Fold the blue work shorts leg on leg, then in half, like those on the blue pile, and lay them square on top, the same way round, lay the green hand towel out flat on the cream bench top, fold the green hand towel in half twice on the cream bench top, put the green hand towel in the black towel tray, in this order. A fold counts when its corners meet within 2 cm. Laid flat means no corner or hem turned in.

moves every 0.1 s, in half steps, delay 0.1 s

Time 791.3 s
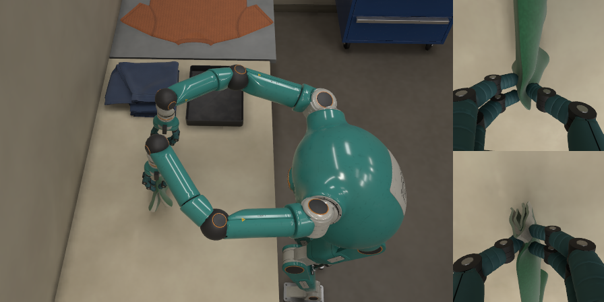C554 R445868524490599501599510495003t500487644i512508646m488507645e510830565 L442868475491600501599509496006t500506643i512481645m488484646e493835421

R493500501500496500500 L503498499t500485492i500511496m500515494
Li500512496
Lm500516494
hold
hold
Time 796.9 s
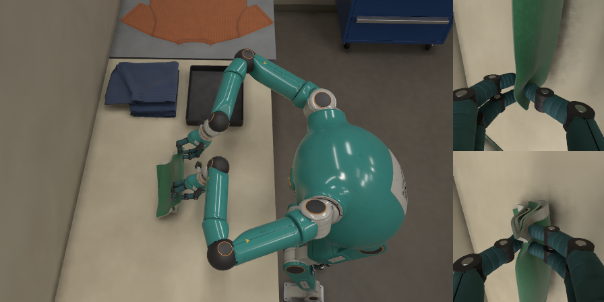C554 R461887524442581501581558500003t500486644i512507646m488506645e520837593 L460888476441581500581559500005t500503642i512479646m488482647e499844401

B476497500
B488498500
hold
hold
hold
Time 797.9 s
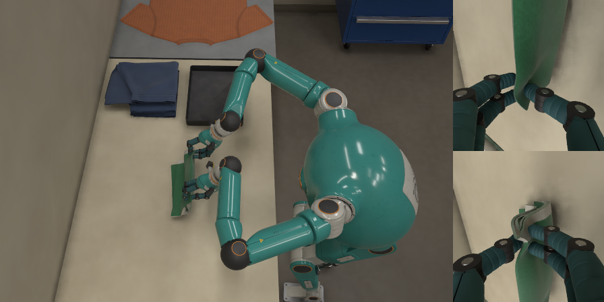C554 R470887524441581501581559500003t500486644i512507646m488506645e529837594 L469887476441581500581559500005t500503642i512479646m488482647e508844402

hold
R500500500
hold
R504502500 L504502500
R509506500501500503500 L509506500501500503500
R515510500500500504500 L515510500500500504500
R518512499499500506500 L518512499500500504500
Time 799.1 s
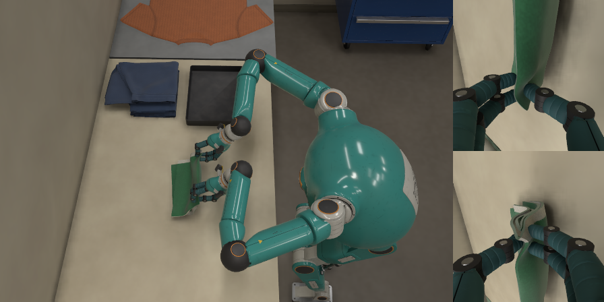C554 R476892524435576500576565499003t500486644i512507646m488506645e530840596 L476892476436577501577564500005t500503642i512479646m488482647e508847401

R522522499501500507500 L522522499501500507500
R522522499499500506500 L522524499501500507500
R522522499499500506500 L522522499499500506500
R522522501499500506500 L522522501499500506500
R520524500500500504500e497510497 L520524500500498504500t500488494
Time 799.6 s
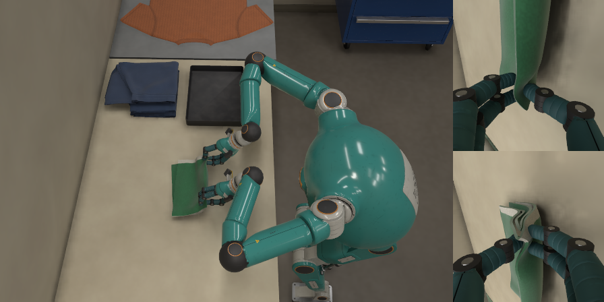C554 R483898523431572500572569499003t500486644i512507646m488506645e530844597 L483898476431572501572569499005t500503642i512479646m488482648e507852403

R518520499501500503500 L518520499501500503500
R515516500501500503500 L516516498501500503500
R511514500 L512514499
R506510501499500502500 L506510501499500502500
hold
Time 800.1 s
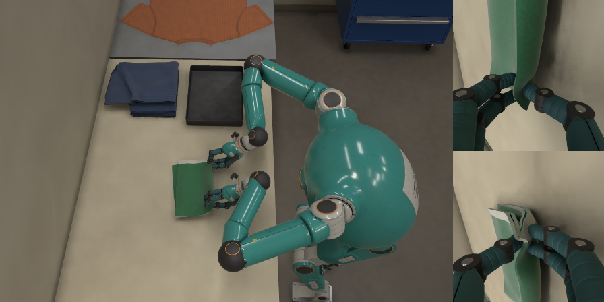C554 R487903523428570501570572499003t500486644i512507646m488506645e529847596 L487903476428570501570572500005t500503642i512479646m488482648e506856405

hold
R500500500
hold
Rt500513494i500491495m500492496 Lt500492496i500512496m500515494
Rt500503498i500502498m500502499 Lt500504501i500506498m500506497
Rt500493501i500513501m500513502 Lt500517503i500500499m500498499
Rt500490502i500515501m500516502 Lt500520503i500498500m500495499
Rt500489501i500515501m500516501 Lt500520502m500494499
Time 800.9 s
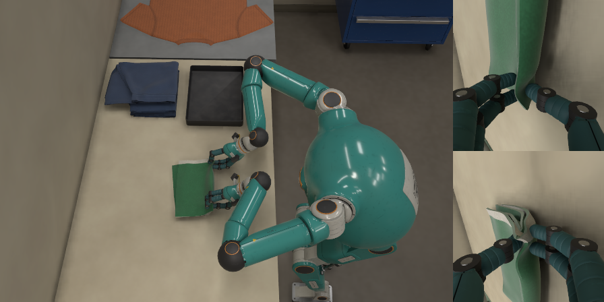C554 R487904524428569500569572499005t500486644i512509645m488508645e529848596 L487904476428570500570572500008t500505643i512479647m488482647e506856405

Rt500493501i500509501m500509501 Lt500511501m500495500
Rt500497500i500503500m500503500 Lt500503500m500498500
Lt500499500
Rt500501500
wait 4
R506498501500500496500t500495500i500504500m500504500 L506500501500500496500t500505500i500495500m500495500
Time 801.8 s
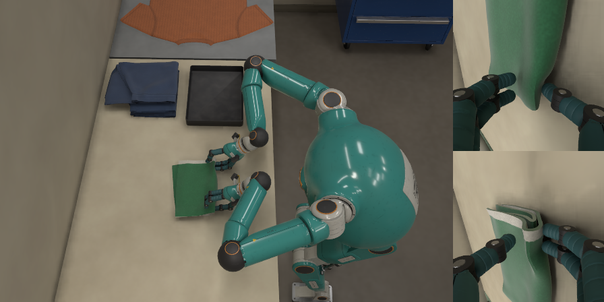C554 R487904524428569500569572499030t500476645i512524647m488524647e529848596 L487903476428569500569572500030t500524645i512477646m488477646e506856405

R512498499500500489500 L513498499500500491500e499486502
R518498499500498485500i500504500m500504500 L518496499500500485500t500504500
R522496501500498480500 L521496498500500480500
R526494501501500474500 L527494499501500474500
R529490500502500472500 L529490500500498471500
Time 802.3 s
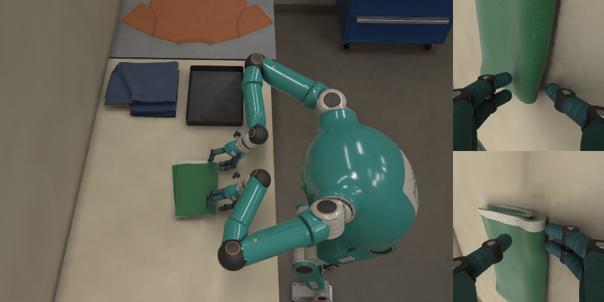C554 R491903524436577500577564500039t500471645i512528647m488528647e530846597 L491903476436577501577564500039t500529645i512473647m488472646e506854405

R522484499502498472500e504470500 L520484500500498471500
R513476501503494473500 L512476499499500473500
R500464504507488475500 L501464494498500475500
R491456505508484477500 L493456492499500478500
R487452505506482481500 L487452490500500480500
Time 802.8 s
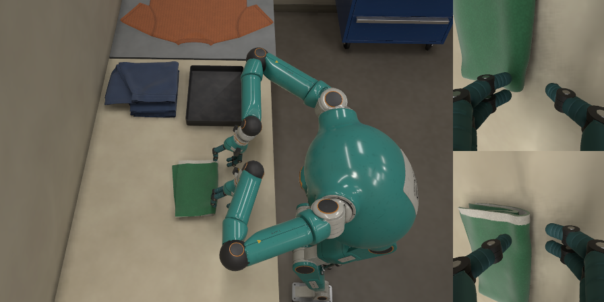C554 R497898524458591500590542506040t500471645i512528647m488528647e531838597 L496898475458591500591542500040t500529645i512472647m488472646e507848402

R487456505506480481500 L486456487499500482500
R485464504507476484500 L486462487500500485500
R483470503507474490500 L484470486500500489500
R485474504506474492500 L482474485500500491500
R483476503507472490500 L482476485500500491500
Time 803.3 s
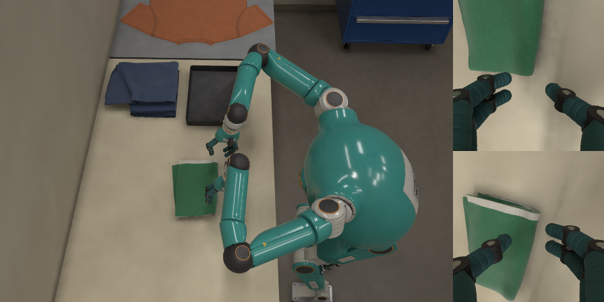C554 R493887525472596499592527528040t500471645i512528647m488528647e532833597 L493887472472596500596528500040t500529645i512472647m488472646e510842398

R481478503507472490500 L482478485500500491500
R481478503506472492500 L481480485500500491500
R481480503506472492500 L481480485500500491500
R481484503506472492500 L480482486500500489500
R480486500506472492500 L482486487500500491500
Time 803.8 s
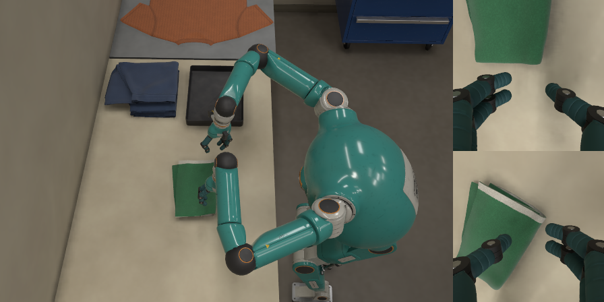C554 R489880526482598499583516553040t500471645i512528647m488528647e531832594 L488880468481598500598519500040t500529645i512472647m488472646e512840396

R480488500506472492500 L483488490500500491500
R480488500503472493500 L483488490499500493500
R479488502502472495500 L483488490499500493500
R479490502502472495500 L483490490501500494500
R478490499502472495500 L483490490501500494500
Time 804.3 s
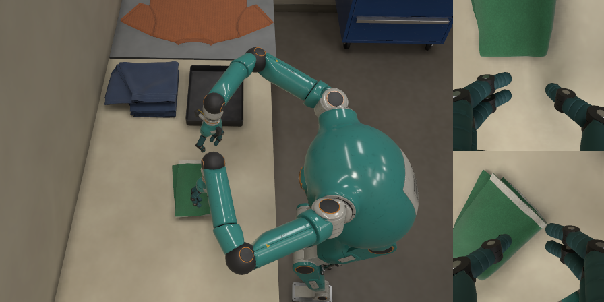C554 R483877526489599499567508574040t500471645i512528647m488528647e528832589 L483877465490599500599510500040t500529645i512472647m488472646e512839397

R478490499502472495500 L483490490499500493500e501490503
R478492499503470493500e492496479 L482492492499500493500e502482505
R478492501501470492500 L483492494500500496500e499488506
R478490501501472494500 L483492494500500496500e499488506
R480496500502476496500 L485496495501500494500
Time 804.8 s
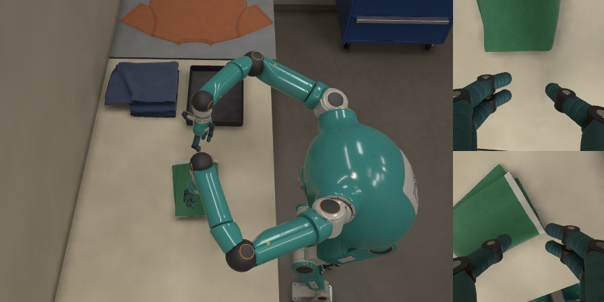C554 R477874526496600499544503590040t500471645i512528647m488528647e525831583 L479874462496600500600504499040t500529645i512472647m488472646e512837398

R483498499502478496500 L486496496500500496500
R487498501502484496500 L491498496499500497500
R491498500501488498500 L493500497
R496500500
hold
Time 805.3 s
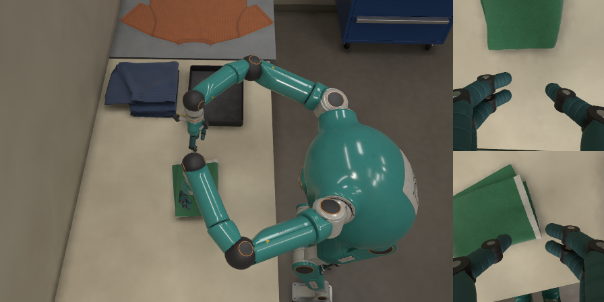C554 R473873526500600500526500596040t500471645i512528647m488528647e523832579 L476873461500600500600500499040t500529645i512472647m488472646e511836399

L500500500501500498500
hold
hold
R496502498 L498502499501504503500t500496500i500504500m500504500
R490502498500498500500 L497504497503510503500t500495500i500505500m500505500
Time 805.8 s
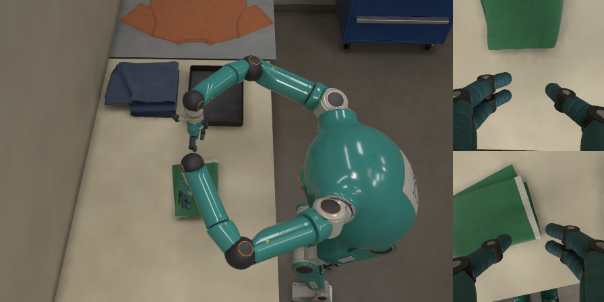C554 R473873526500600500526500597040t500471645i512528647m488528647e523832579 L475873461500600500600500500040t500529645i512472647m488472646e511836399

R486504498 L497506492505514504500t500498500i500501500m500501500
R482508496500496500500 L493510490508520506500t500493498i500506499m500505499
R478510495500496500500 L492512490510526507500t500499500i500501500m500502500
R475512493500496500500 L492514488509528509500t500493499i500506499m500506499
R475512493500494500500 L490514489511530509500t500502501i500499500m500499500
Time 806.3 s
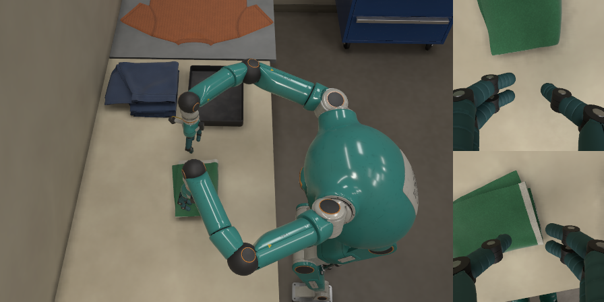C554 R469875525500600500523500597040t500471645i512528647m488528647e522833575 L474875459496600506598505483028t500522644i512478646m488477646e513838394

R476514496500494500500 L490516489512530508500m500499501
R476514496500494500500 L489516491512530508500m500498501
R478514495 L488516492511530509500
R481516494502496501500 L489516495511530509500
R480516495502494501500 L489516495511530509500
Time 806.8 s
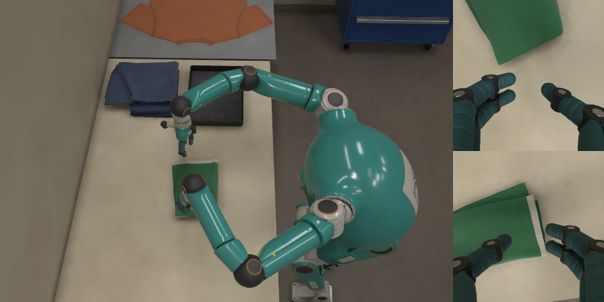C554 R463878524500600500519500598040t500471645i512528647m488528647e520835569 L471879457491598517590515460030t500524645i512477646m488477647e517842387

R483514494500494500500 L489518495511530509500
R485516495500496500500 L486518496511530509500
R485516495500496500500 L487518499511530509500
R485516493 L487518499513528510500e515510482
R487518494499498502500 L487520499513528510500e514508484
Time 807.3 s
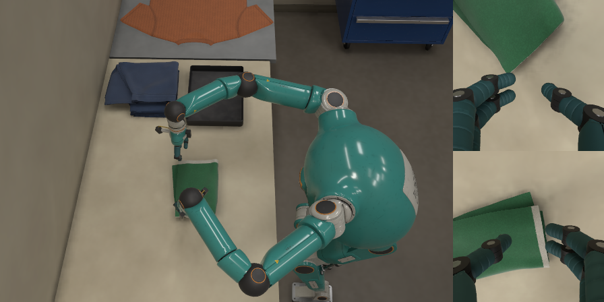C554 R458883522501600500514499599040t500471645i512528647m488528647e518838563 L468884456489595530573528438030t500524645i512477646m488477647e521846382

R487520494 L487520501513528510500
R487520494500498500500 L486520502512528512500
R486520496500496500500 L486522502512528512500
R489520495 L485522504513530510500
R489522495500498500500 L484522506513530510500
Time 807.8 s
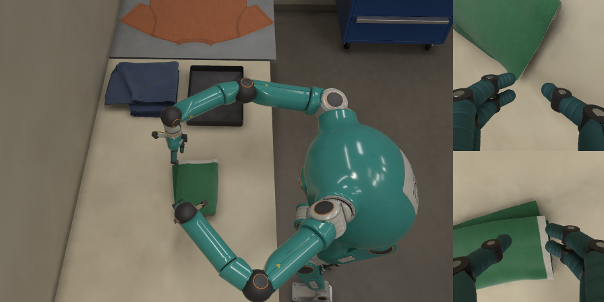C554 R454888521500600500511500599040t500471645i512528647m488528647e517841559 L463890457489589545547544424030t500524645i512477646m488477647e523850379

R489522495500498500500 L486522507512528512500
R491522496500498500500 L486522507512528512500
R491522496500498500500 L483522508514528513500
R492524494500496500500 L483524508513528510500
R494522495 L485520509511526509500
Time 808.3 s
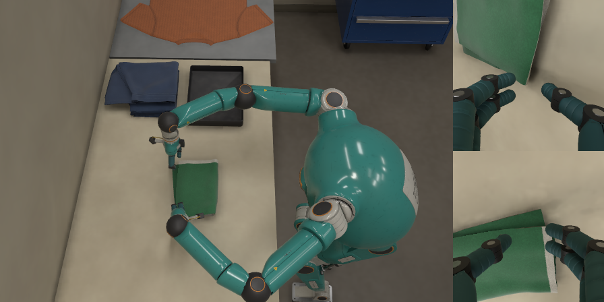C554 R451894519501600500509500600040t500471645i512528647m488528647e516844554 L459896459494582558520558421030t500524645i512477646m488477647e522858381

R497520497 L487518509509522509500
R499514497 L490514507507516508500
R498510499500498500500 L494510504505510504500
R498504499 L497504503501506503500
hold
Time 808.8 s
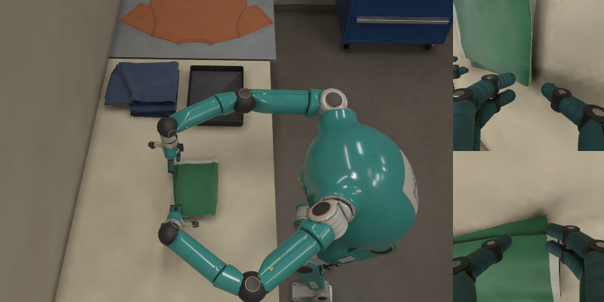C554 R450899518501600500508500600040t500471645i512528647m488528647e516847552 L456900461500577564501564423030t500524645i512477646m488477647e519863384

L500500500
hold
R500500500
L502502501
R500500500499498502500 L501504503
R500500500499496502500 L503508503
R500502500500496500500 L504510506
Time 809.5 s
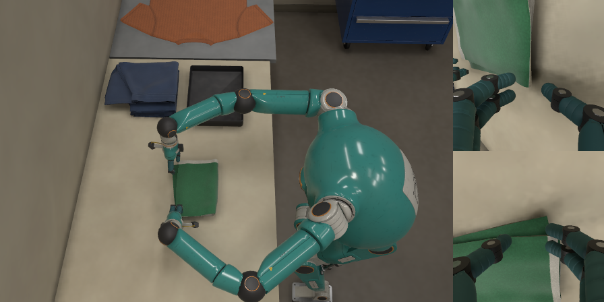C554 R450899518500600500507500600040t500471645i512528647m488528647e516847552 L456901461500577564500564423030t500524645i512477646m488477647e519864384

R498502499500494500500 L503510508
R499502497500494500500 L504512511e500496500
R499502497502494501500 L506512511e500498500
R498502499502492501500 L505508513
R496504498500492500500 L504508515
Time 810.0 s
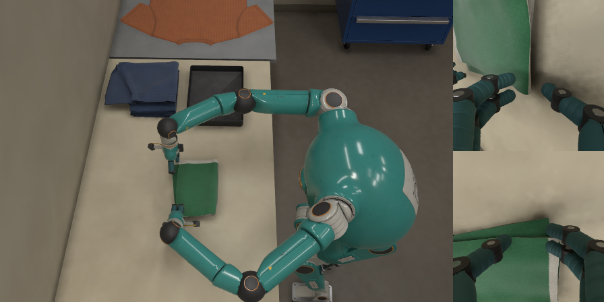C554 R450900518500600500502500600040t500471645i512528647m488528647e516847552 L457904463500577564500564423030t500524645i512477646m488477647e519864384

R497504497500492500500 L502506516
R500504496500492500500 L502504516
R499504497500490500500 L502502516
R497506497500490500500 L502500516
R497506497500492500500 L501498518
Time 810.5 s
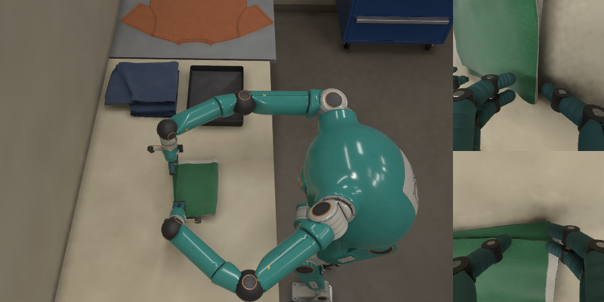C554 R449901517500600500493500600040t500471645i512528647m488528647e516847550 L458905468500577564500564423030t500524645i512477646m488477647e518865386

R499506497500494500500 L500496515
R498506499500494500500 L501492513
L501492513
R501504498500498500500 L500494511
L499494506
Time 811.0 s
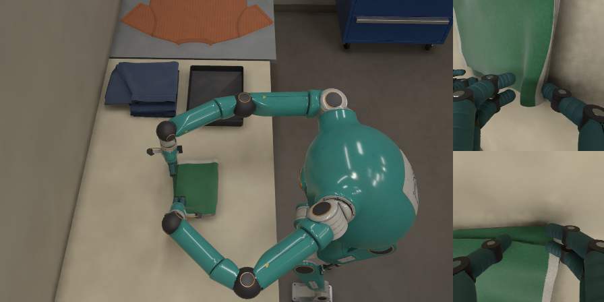C554 R449902517500600500487499599040t500471645i512528647m488528647e516848549 L458904472500577564500564423030t500524645i512477646m488477647e516865388

R500502500 L500496504
L500498504
hold
hold
hold
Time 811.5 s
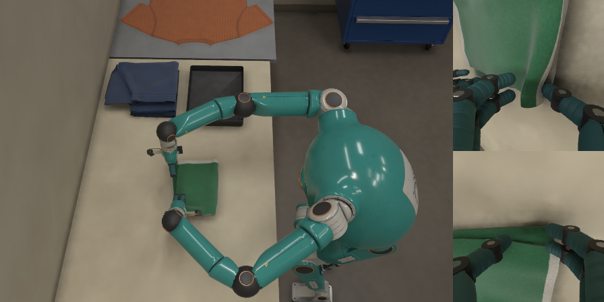C554 R449903517500600500487499599040t500471645i512528647m488528647e516848549 L458903473500577564500564423030t500524645i512477646m488477647e516865389

R500502500 L500500500494500499500
R499502502 L501502503485500500500
L501502507478500501500
R501502503498500499500 L499502506471500500500
R501502503 L499504506470500499500
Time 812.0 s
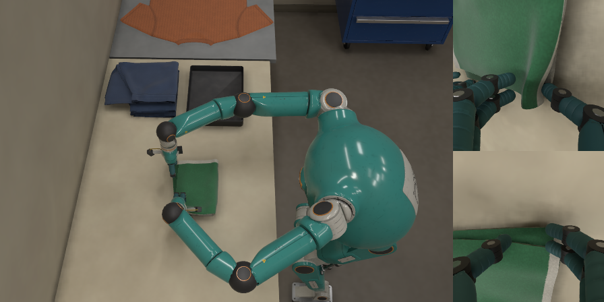C554 R448903517500600500487499599040t500471645i512528647m488528647e516849549 L458903474500583556500556417030t500524645i512477646m488477647e513863391

R498502504 L499504506470500499500
R498502504 L499502506474500499500
L500500504482500501500
L499500502490500502500
R500500500 L500500500
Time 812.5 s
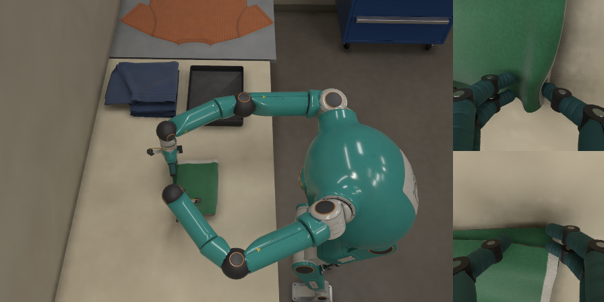C554 R448904517500600500487500599040t500471645i512528647m488528647e516849550 L458904475500594534500534406030t500524645i512477646m488477647e508858400

hold
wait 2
L499500502t500496500i500503500m500505500
L500500504i500504500e498494504
L499498506t500495500m500506499e498492504
L499498506t500495500i500504500m500506499
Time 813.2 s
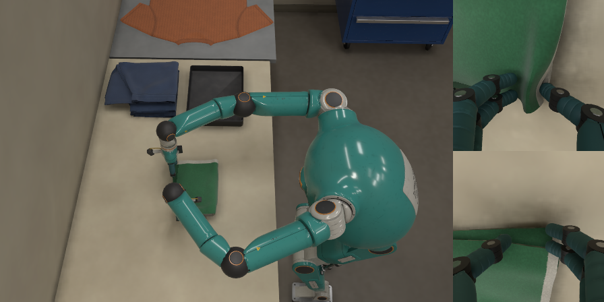C554 R448903517500600500487500599040t500471645i512528647m488528647e516849550 L458904475500594533500533406026t500522645i512479646m488480647e508858401

L500500504t500495500i500504500m500505500
L500498504t500495500i500504500m500504500
L500500504t500495500i500504500m500504500
L500500504t500495500i500504500m500505500
Lt500495500i500504500
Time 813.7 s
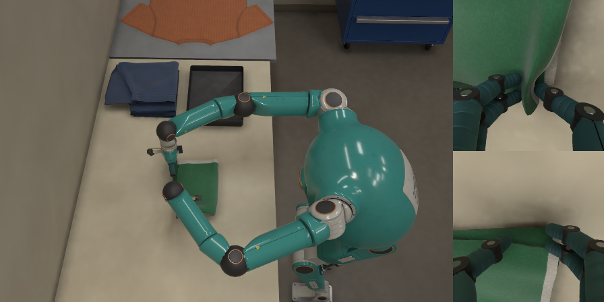C554 R449904517500600500487500599040t500471645i512528647m488528647e516849550 L458904477500594533500533406012t500515645i512484646m488487646e507857402

Lt500495500i500504500m500505500
Lt500494500i500504500m500505500
Lt500494499i500505500m500506499
Lt500493499i500505500m500507499
Lt500498499i500506500m500508499
Li500507499m500503499
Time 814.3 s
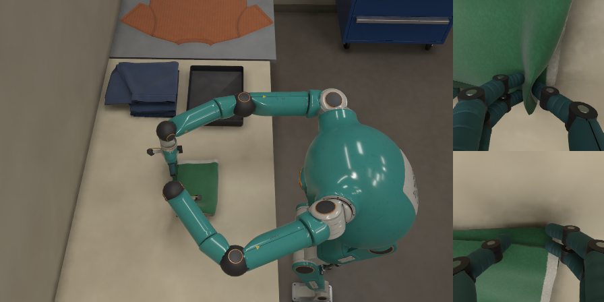C554 R448903517500600500487500599040t500471645i512528647m488528647e516849550 L458904477500594533500533406006t500512647i512487647m488489648e507857402

Li500508499
Li500508499
L500500500i500508499
Lt500492497i500505497m500505498
Lt500486494i500509495m500510496
Lt500481491i500513493m500514494
Lt500480491i500515494m500515494
Li500514494m500514494
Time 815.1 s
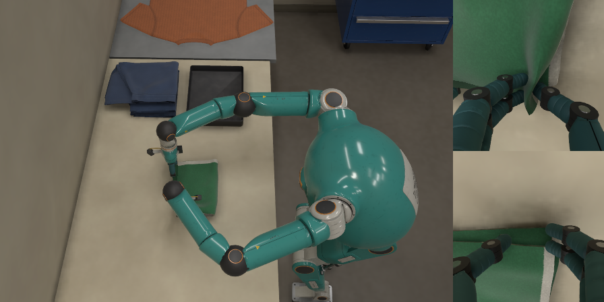C554 R448904517500600500487500599040t500471645i512528647m488528647e516849550 L458904477500594533500533406003t500512647i512492647m488492647e507857402

R500502500
R500508500
R500516500
R500518500
R500516500
R500514500
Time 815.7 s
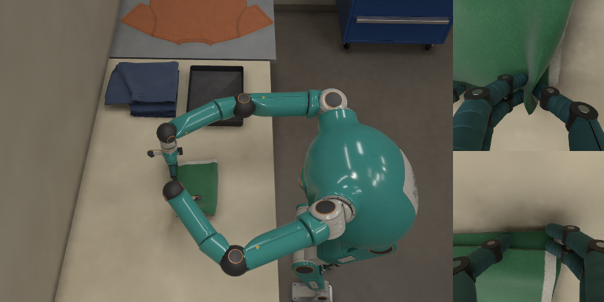C554 R448906517500600500487500599040t500471645i512528647m488528647e516850550 L458904477500594533500533406003t500512647i512492647m488492647e507857402

R500510500
R500508500
R500508500
hold
R500508500
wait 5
R501508498t500505500i500495500m500496500
R500508496
R501508494i500495500
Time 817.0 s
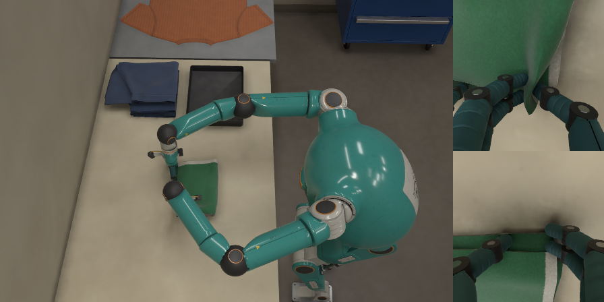C554 R449908517500600500487500599039t500472645i512527647m488528646e516851550 L458904477500594533500533406003t500512647i512492647m488492647e507857402

R501508492t500505500i500495500m500496500
R501508492t500505500i500495500m500496500
R501506494i500495500
R501508494t500504500i500495500m500496500
R501508494t500504500i500495500m500496500
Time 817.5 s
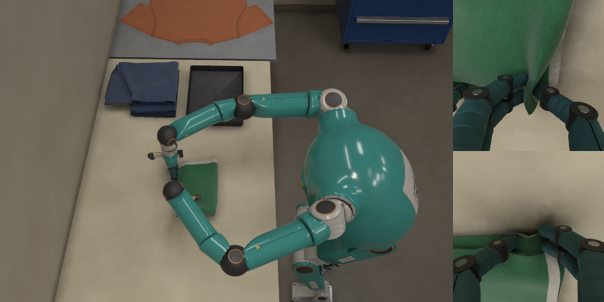C554 R449908516500600500487500599024t500479645i512519647m488523646e516851549 L458904477500594533500533406003t500512647i512492647m488492647e507857402

R501506492t500504501i500495500m500496501
R501508492t500504501i500495500
R501508494t500504501i500495500m500496501
R501508494t500505500i500495500m500496500
R501508494t500505500i500495500m500495500
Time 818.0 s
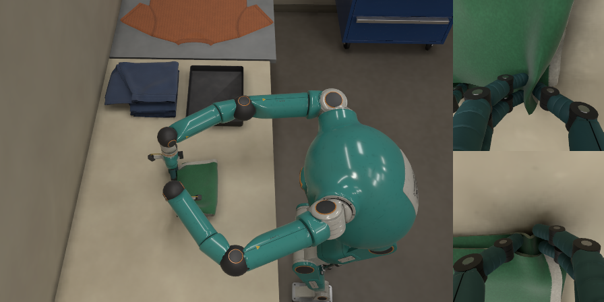C554 R449908514500600500487500599013t500486646i512512647m488519647e516851548 L458904477500594533500533406003t500512647i512492647m488492647e507857402

Rt500505500i500495500m500495500
Rt500505500i500495500
Rt500505500i500494500m500496501
Rt500506500i500494500m500496501
Rt500501499i500493499m500495500
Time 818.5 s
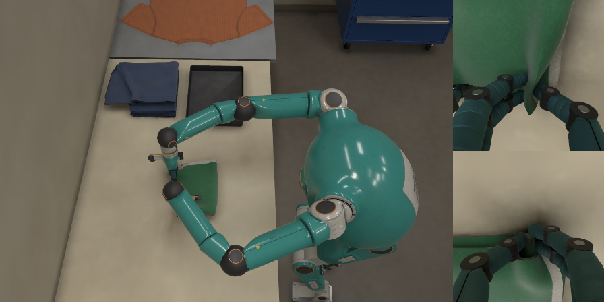C554 R449908513500600500487500599003t500490646i512508648m488514647e516851547 L458904477500594533500533406003t500512647i512492647m488492647e507857402

Ri500492499m500494500
R500508500i500496498m500493499
hold
Rt500502499m500494499
hold
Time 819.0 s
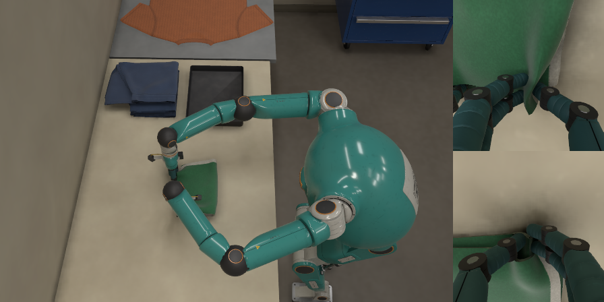C554 R449908514500600500487500599002t500489646i512506648m488509647e516851547 L458904477500594533500533406003t500512647i512492647m488492647e507857402

Rt500504499i500494498m500498499
Rt500510496i500490496m500494497
Rt500515493i500486493m500490495
Rt500516492i500485493m500488495
hold
R500506500
Ri500494497
hold
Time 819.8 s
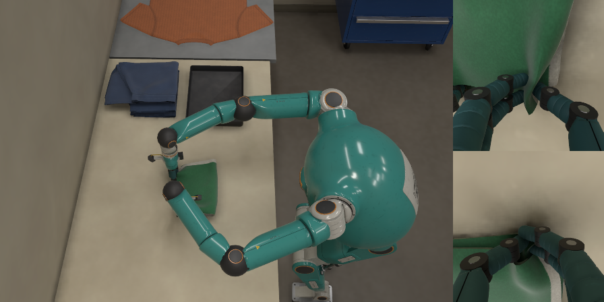C554 R449908513500600500487500599000t500493644i512496644m488508646e516851547 L458904477500594533500533406003t500512647i512492647m488492647e507857402

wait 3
R502500501 L500496500499500497500
R504492502 L502492501
R506484501500500496500 L504486502499502497500
R506474501500502496500 L504480500500502496500
R511468500501502494500 L504476500498502495500
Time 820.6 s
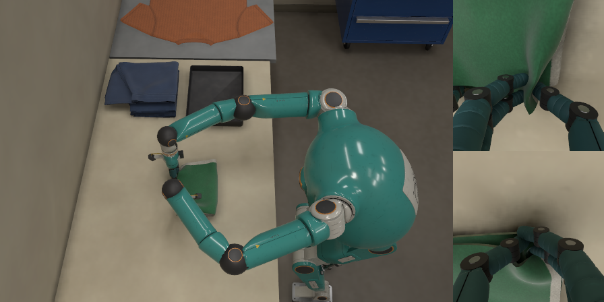C554 R450906514502600500487501599000t500493644i512495643m488507646e516850547 L459902477502595533500533405002t500512647i512492647m488492647e507856403

R514464502501502494500 L509476500498502495500
R519464502500504491500 L511474500500502491500
R522464501500504489500 L512476499499502488500
R522468501501504487500 L513478501499502488500
R523470502501506487500 L513480499499502488500
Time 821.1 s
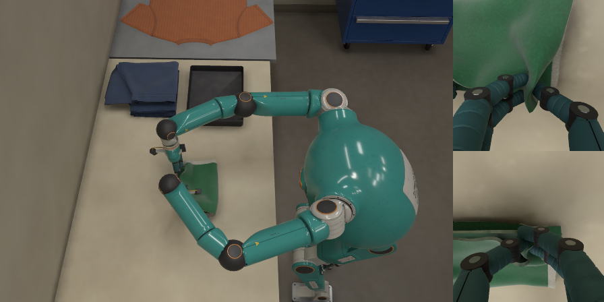C554 R455896514510600500490501599000t500493644i512496643m488507646e516846547 L461895477510594532501532405002t500512647i512492647m488492647e506854405

R526470501500504489500 L515480500499500488500
R528472502500504489500 L517482501499502488500
R527478503500504489500 L515486500498502490500
R523484502501504492500 L513490501499500493500
R517488501501502494500 L511492500499500493500
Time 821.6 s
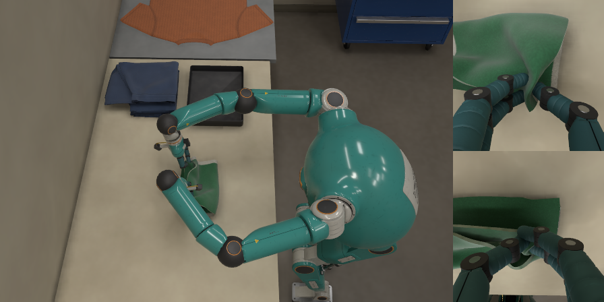C554 R462889514519598500494502600000t500493644i512496643m488507646e517842548 L466890477519593531502531405002t500512647i512492647m488492647e505852407

R513490501500502496500 L509494500
hold
R502500501501500498500
hold
hold
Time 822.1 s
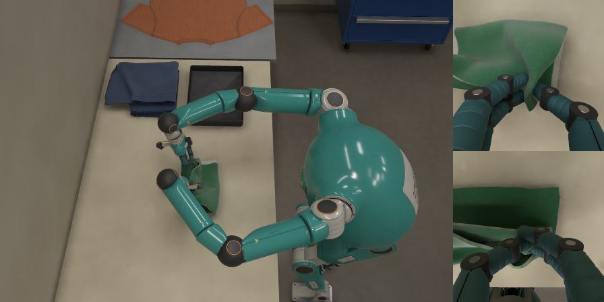C554 R465887515522597500495501600000t500493644i512496643m488507646e517841550 L467889477522593530503530405002t500512647i512493647m488492647e505852407

hold
hold
R504494500 L502498501501500498500
R509488500499500497500 L504494500
R513482499500500496500 L509490500500502496500
R518478499501502494500 L513488499498502495500
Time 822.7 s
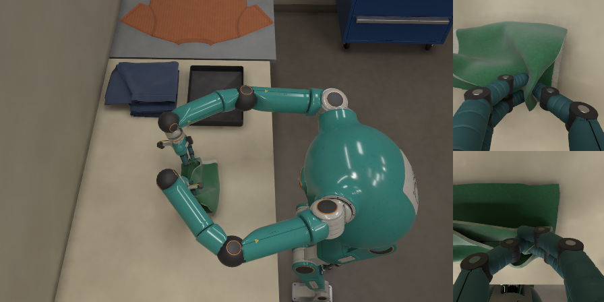C554 R466885514524597500495502600000t500493644i512496643m488507646e517841550 L468888477523592530503531405002t500512647i512493647m488492647e505852407

R523474502501502494500 L514488502498500495500
R528474502501502494500e504478520 L517486501499500493500e499498502
R532474501500500491500e507472519 L522484501498502490500e502490501
R533476500500500491500e507474519 L524486500498502490500e503488497
R535480500500502491500e504476520 L524486500500502491500
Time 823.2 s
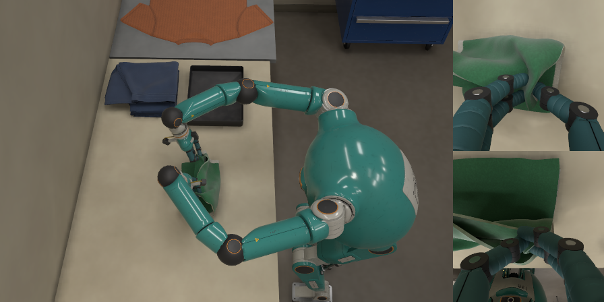C554 R474878514530595500496501600000t500493644i512496643m488508646e518836554 L473884478530591529504529404002t500512647i512493647m488492647e505850408

R537484501500502489500e508478521 L524490500498502490500
R539486500500502489500e508476521 L525490503498502490500
R541490501500500491500e510476526 L527492503498502490500
R541494501500500491500e509478524 L526492501497502492500
R539494500500500491500e509480519 L526492501497502492500
